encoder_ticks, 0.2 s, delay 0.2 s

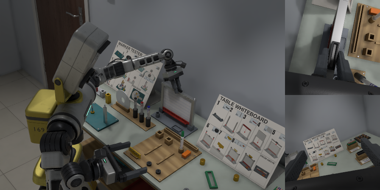R joints 12 39 52 139 -84 82 2, 345 -298 480, 81 58 -7, 57 -82 -10, 110. L joints 32 68 -9 62 -93 88 -60, 461 556 207, 37 -31 -87, -64 -77 0, 17. Torso joints 443. Base. Camera 468 -1180 1310, -10 83 -55, 99 13 2
2187,2489,2643,3632,1098,2986,2073,110,2412,2817,1944,2758,986,3044,1361,17,443,0,0,2048

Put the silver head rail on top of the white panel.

2187,2489,2643,3632,1098,2986,2073,110,2412,2817,1944,2758,986,3044,1361,36,443,0,0,2048
